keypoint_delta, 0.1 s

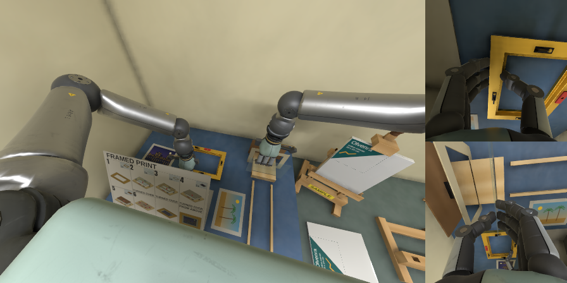R 227 564 330, 0 100 -1, -25 -1 -97, 0, tips 0 -7 144, 23 7 146, 0 7 146, -23 7 146. L -115 688 336, 1 100 0, 24 0 97, 16, tips 0 16 142, 23 -18 146, 0 -18 146, -23 -18 146. Base. Head 15 52. Camera 708, 0 79 61, 100 0 0

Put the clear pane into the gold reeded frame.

R501481500499499501499500501t500523486i500488494m500488495r500488495 L532501518496500486503500514t500483492i500511496m500511496r500512495 E500500
